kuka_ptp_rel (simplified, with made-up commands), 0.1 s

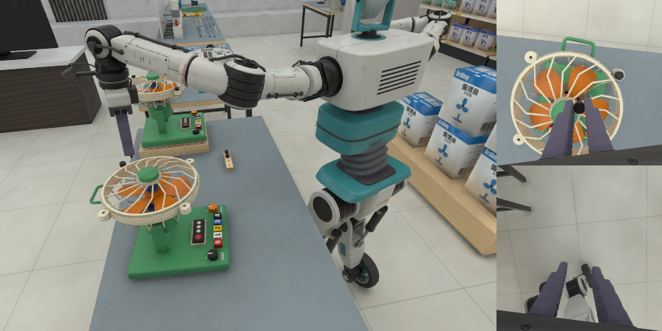R joints 115 69 -114 127 -83 84 -90, 352 -285 211, 0 0 -100, -55 -83 0, 38. L joints 58 120 -52 71 99 -100 42, 140 747 351, 0 8 -100, 100 -9 -1, 16. Torso joints 387. Base. Camera -579 794 756, 71 -39 -59, -50 -86 -2

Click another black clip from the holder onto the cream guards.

L: PTP_REL {A1 -1.08, A2 -1.37, A3 -0.15, A4 -6.79, A5 -1.26, A6 0.66, A7 -0.29}
L: GRIP(0.4)
